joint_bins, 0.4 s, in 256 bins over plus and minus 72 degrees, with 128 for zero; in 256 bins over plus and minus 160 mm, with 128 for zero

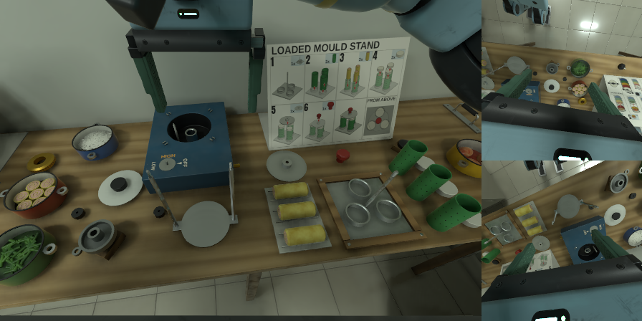R joints 130 2 -71 84 -77 110 -94, 429 46 1149, 0 0 -100, 0 100 0, 110. L joints 37 111 31 131 -45 106 -129, 258 346 1179, 0 0 -100, 0 100 0, 110. Torso joints 417. Base. Head 0 50. Camera 184 0 1320, 64 0 -77, 0 -100 0

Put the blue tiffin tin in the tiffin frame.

128 128 128 128 128 128 128 255 128 128 128 128 128 128 128 255 128 135 120 129 128 128
